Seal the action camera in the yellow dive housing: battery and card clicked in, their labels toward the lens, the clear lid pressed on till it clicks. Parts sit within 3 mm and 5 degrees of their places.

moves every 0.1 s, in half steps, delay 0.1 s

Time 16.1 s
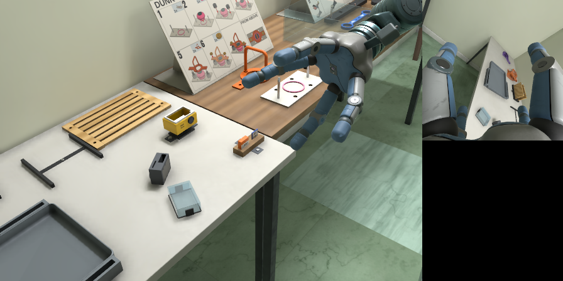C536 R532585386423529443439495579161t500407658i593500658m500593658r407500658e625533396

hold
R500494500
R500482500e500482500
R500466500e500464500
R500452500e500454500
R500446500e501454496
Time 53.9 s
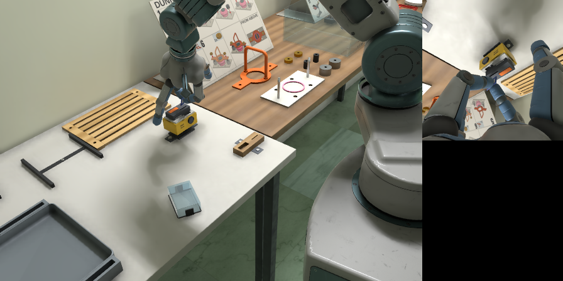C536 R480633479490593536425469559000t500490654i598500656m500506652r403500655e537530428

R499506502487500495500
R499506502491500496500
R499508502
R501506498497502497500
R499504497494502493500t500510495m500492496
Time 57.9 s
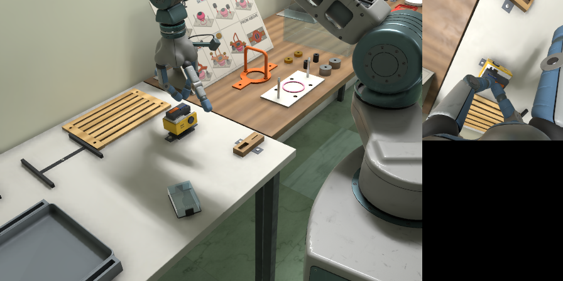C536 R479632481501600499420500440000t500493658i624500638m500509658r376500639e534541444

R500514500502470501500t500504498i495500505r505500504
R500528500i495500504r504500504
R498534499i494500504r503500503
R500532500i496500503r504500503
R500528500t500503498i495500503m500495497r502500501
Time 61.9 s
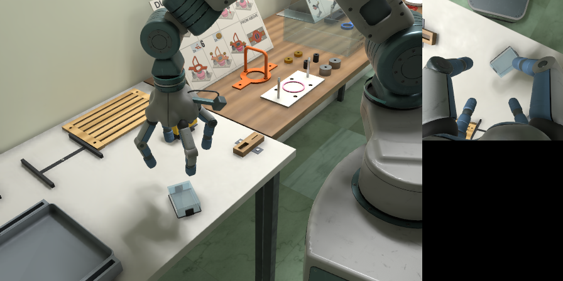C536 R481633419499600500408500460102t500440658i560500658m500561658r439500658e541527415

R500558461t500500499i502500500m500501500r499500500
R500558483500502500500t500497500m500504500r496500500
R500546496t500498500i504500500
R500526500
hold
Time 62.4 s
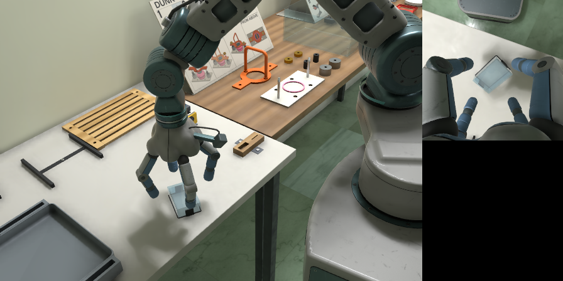C536 R481646411500600501406500465100t500440657i559500657m500559657r441500657e534531411

hold
hold
R502518501t500503500i496500500m500496500r504500500e498514499
R502536501497502501500t500510500i485500499m500485499r515500499
R500542500t500504500i494500500m500494500r506500500
R500536500500500500500t500499500i501500500m500501500r499500500
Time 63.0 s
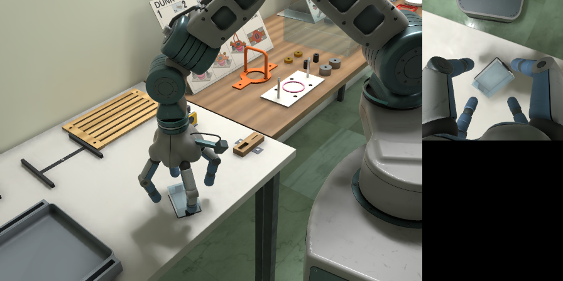C536 R482650411500600500406500465092t500444657i555500657m500555657r445500657e533534411

R500520500t500497500
R500506500
hold
Rt500506500i494500500m500494500r506500500
Rt500512500i488500500m500488500r512500500
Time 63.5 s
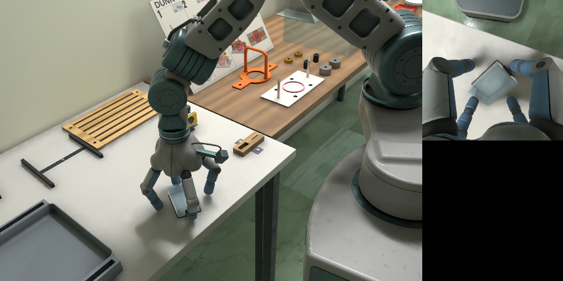C536 R481655411500600500406500465092t500444657i555500657m500555657r445500657e530537412

Rt500512500i488500500m500488500r512500500
Rt500512500i488500500m500488500r512500500
Rt500512500i501500500m500488500r499500500
Rt500512500m500488500
Rt500511500i501500499m500488500
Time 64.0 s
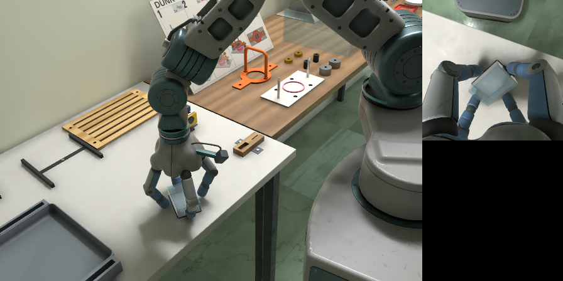C536 R481655411500600500406500465059t500461657i548500658m500540658r452500658e530537412

Rt500502499i489500498m500496498r511500498
Rt500507495i477500494m500485493r523500494
Rt500515492i467500490m500474487r533500490
R500498500t500516493i466500489m500473487r534500489
R500488500
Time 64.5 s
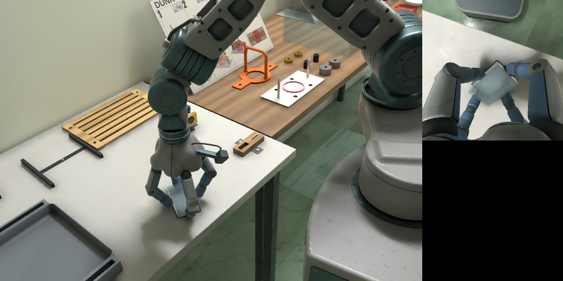C536 R481655411500600500406500465047t500468656i547500657m500533657r453500657e530537412

R500476500
R500464500
R500456500
R500454500
R500460500
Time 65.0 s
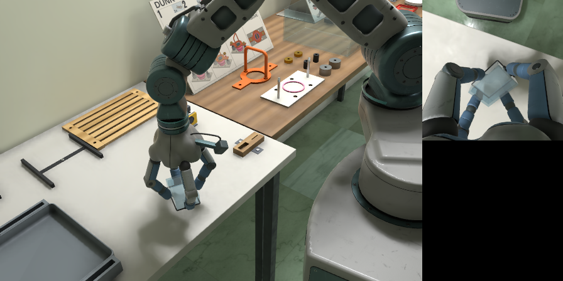C536 R482648411500600500406500465046t500468656i547500657m500533657r453500657e534533412

R500476500
hold
hold
hold
R500476500
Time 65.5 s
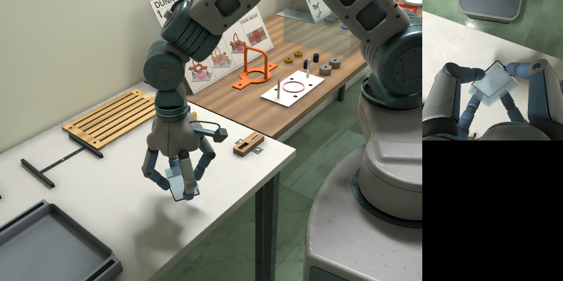C536 R482643411500600500406500465046t500468656i547500657m500533657r453500657e536530412

R500452506500504500500
R496440531499516497500
R492442564500528496500
R488462594500542494500
R488482611501552492500e486520546
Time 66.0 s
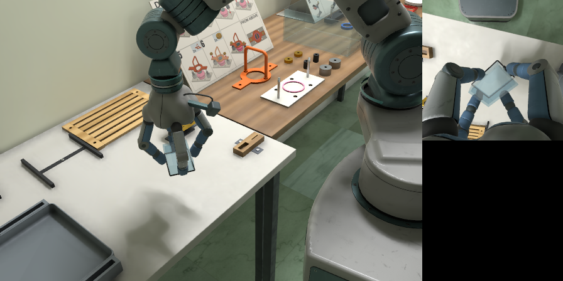C536 R480630420501600499402501479046t500468656i547500657m500533657r453500657e540526414

R486494621501556492500
R487496624503556493500
R486496621504556491500
R485494619504556491500
R485494619506554491500
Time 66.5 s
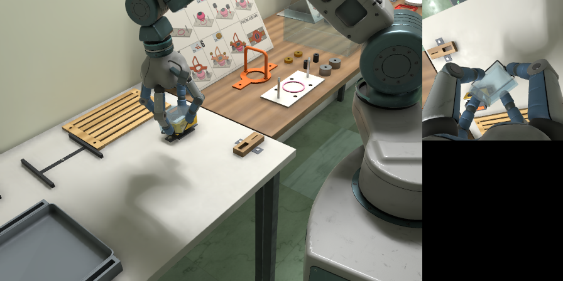C536 R477628452509600498405510530046t500468656i547500657m500533657r453500657e534533428

R488498616507552492500
R488508601507546494500
R490520578507536494500
R494532547506522496500e472542521
R497536518
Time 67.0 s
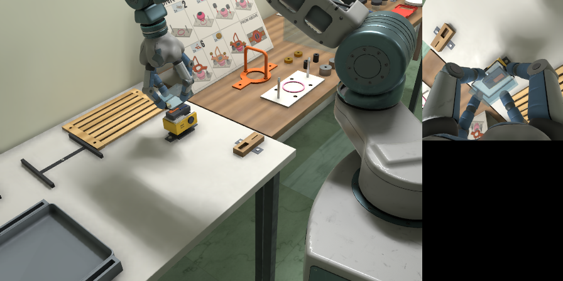C536 R475630478515599497426513566046t500468656i547500657m500533657r453500657e522543441

R499524504
hold
hold
R501500498
R502502501t500514494i467500488r533500488
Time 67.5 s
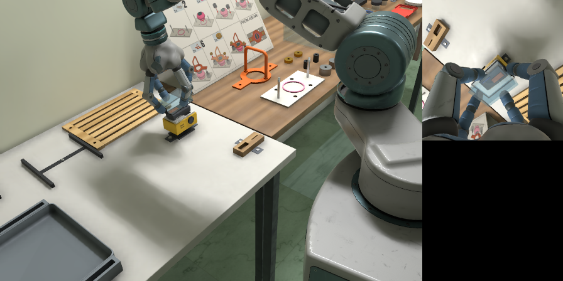C536 R474634480515599498427513567046t500468656i547500657m500533657r453500657e521547442

R500514500
R500526500500502500500
R500528500
R502520501
R506510500
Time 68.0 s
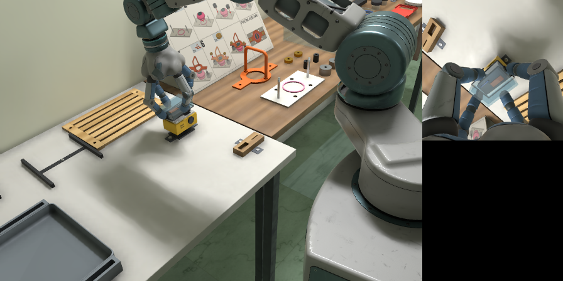C536 R474639480515599498428513568046t500468656i547500657m500533657r453500657e520549443

R511504500501500503500
R511502500503500510500
R511504500503498519500
R511506500503496520500
R507506499502496518500
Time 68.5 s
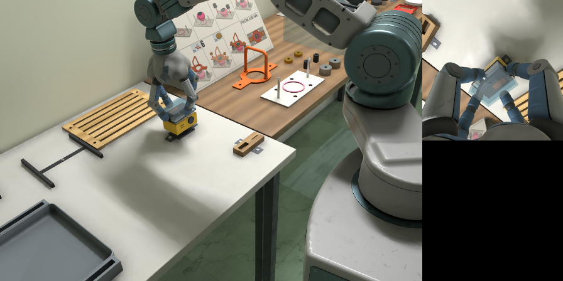C536 R476641480506600500426504567046t500468656i547500657m500533657r453500657e526547443

R504504500501502509500
R503502499501508503500
R500502500500504500500
R500502500500498500500t500513495
hold
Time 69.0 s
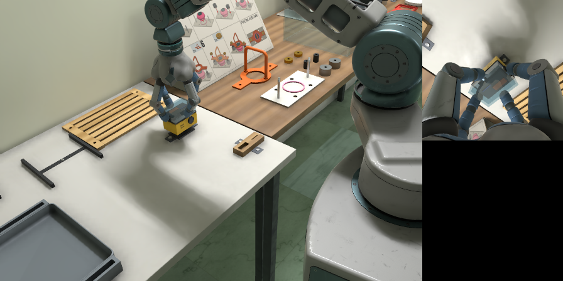C536 R476642480500600501427499568046t500468656i547500657m500533657r453500657e531544443

hold
R500510500
R500518500
R500524500
R502528501
Rt500515494m500475488
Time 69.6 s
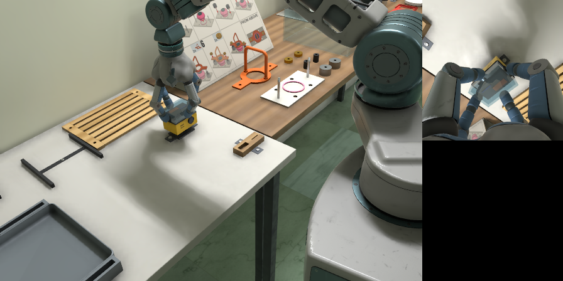C536 R476642480499600502427498568046t500468656i546500657m500533656r453500657e530545443

hold
R502518501
R500508500
R500500500
R500494500
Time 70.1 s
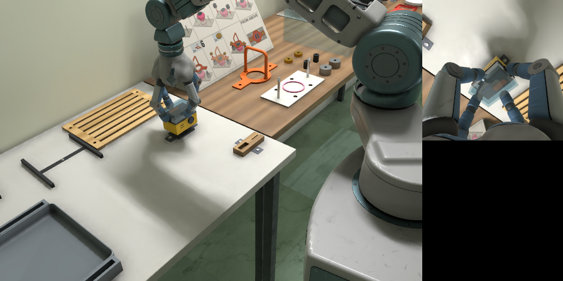C536 R476642480500600501427499568046t500468655i547500657m500533656r453500657e530545443

R500494500
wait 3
R500498500t500511496i474500493m500481492r526500493
Rt500504499i491500499m500493498r509500499
Rt500499500i501500500m500501500r499500500
Rt500497500i503500500m500503500r497500500
Rt500495500i505500500m500505500r495500500
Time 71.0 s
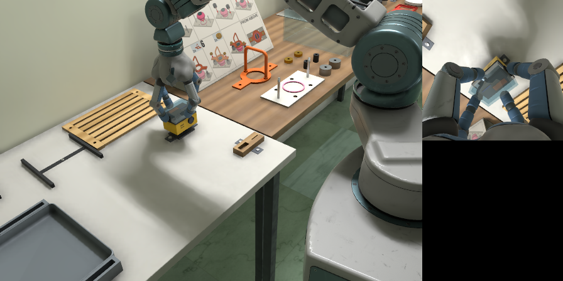C536 R476642480500600501427499568050t500466656i549500657m500535657r451500657e530544443

Rt500477501i516500500m500522500r484500500
Rt500479501m500520501r487500500
Ri507500500r494500500
Ri497500500r503500500
Ri494500500r505500500
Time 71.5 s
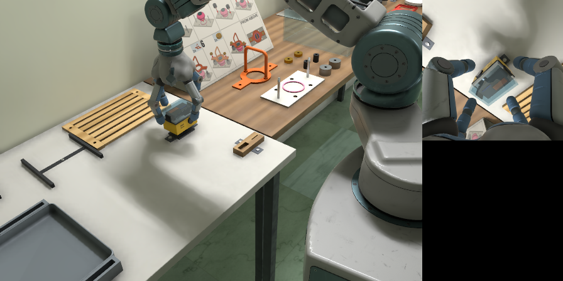C536 R476642480500600501427499568092t500444657i562500657m500555657r439500658e530544443

R500496500
R501478498
R503456497
R511438489506500507500e539462477
R518432481516500515500e561446460
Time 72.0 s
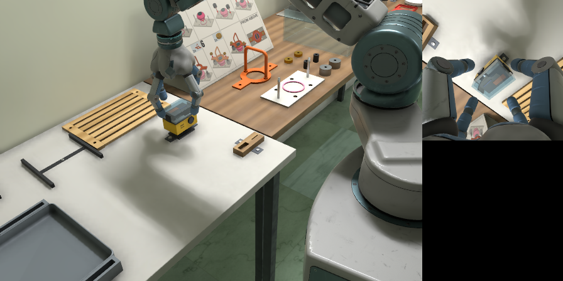C536 R477635479499600502427498568093t500444657i557500657m500556658r443500658e532542442

R528440472523500522500e580442446
R534454464528500526500
R535462460530500527500
R535464460530500527500
R535466462530500527500
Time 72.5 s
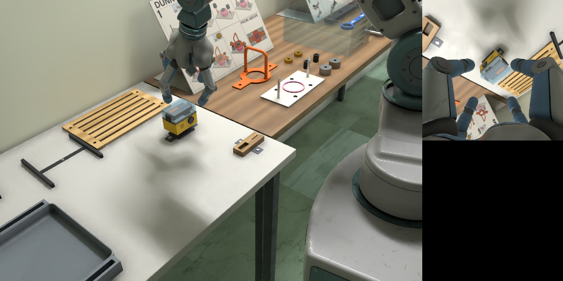C536 R484622471478594525431466564094t500444657i557500657m500556658r443500658e552527427

R534466464530500527500
R530468467526498526500
R526474472523498522500
R519480480517500516500
R513486484511500511500
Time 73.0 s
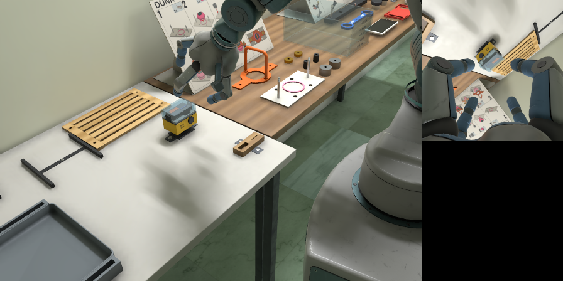C536 R491613463458578547441437551094t500444657i557500657m500556658r443500658e570519413

R506492491
R503498499502500501500
hold
R498502499500500500500
hold
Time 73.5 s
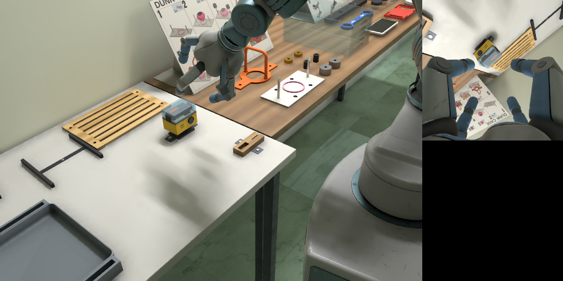C536 R493612462455574550443433549094t500444657i557500657m500556658r443500658e573518410

hold
hold
hold
hold
hold
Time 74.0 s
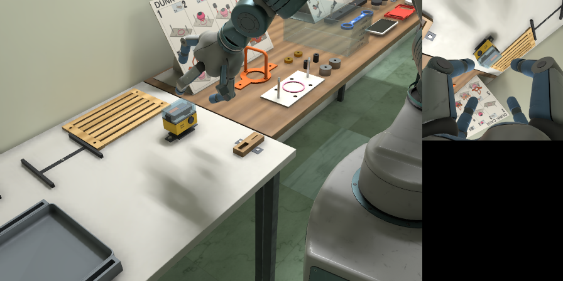C536 R492612462455574550444433549094t500444657i557500657m500556658r443500658e573518410

hold
hold
hold
hold
hold
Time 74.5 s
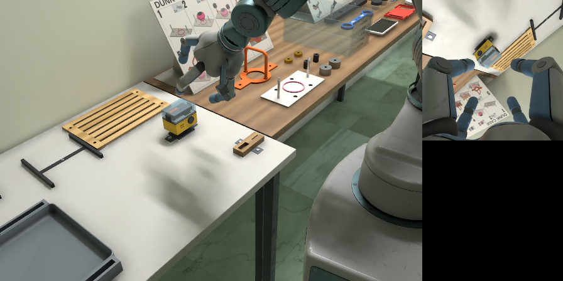C536 R492612462455574550444433549094t500444657i557500657m500556658r443500658e573518410

done
